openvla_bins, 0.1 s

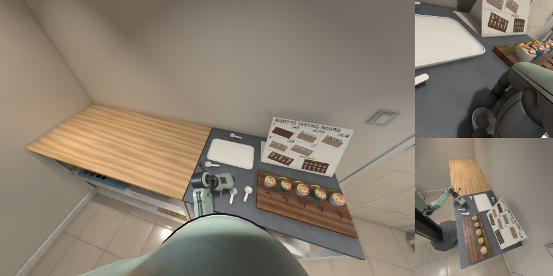R 87 269 809, -1 54 84, 98 -17 12, 21, tips 22 28 129, 23 84 130, 8 52 89, -13 48 80. Base. Camera 787, 0 -68 -73

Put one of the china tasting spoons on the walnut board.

128 128 128 128 128 128 36 128 128 128 128 128 128 128 128 128 128 128 128 128 128 128
